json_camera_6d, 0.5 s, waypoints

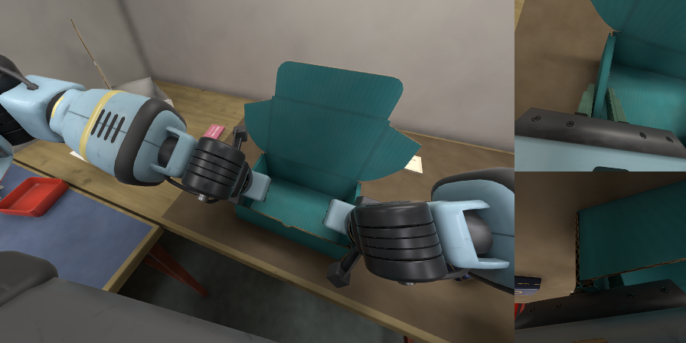R 192 103 404, 21 16 96, -91 -33 25, 22. L -9 37 460, 24 19 95, 91 29 -29, 22. Base. Head 13 48. Camera 396, 0 -66 -75
{"right": {"position": [0.192, 0.103, 0.404], "rotation": [-0.356, 0.932, -0.074, -0.910, -0.328, 0.254], "gripper": 0.022}, "left": {"position": [-0.009, 0.037, 0.460], "rotation": [0.335, -0.936, 0.107, 0.911, 0.293, -0.289], "gripper": 0.022}, "base": [0.000, 0.000, 0.000], "head": [0.222, 0.844]}

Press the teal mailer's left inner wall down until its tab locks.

{"right": {"position": [0.192, 0.111, 0.410], "rotation": [-0.348, 0.935, -0.066, -0.912, -0.322, 0.256], "gripper": 0.022}, "left": {"position": [-0.012, 0.028, 0.461], "rotation": [0.333, -0.938, 0.098, 0.912, 0.294, -0.286], "gripper": 0.000}, "base": [0.000, 0.000, 0.000], "head": [0.223, 0.844]}
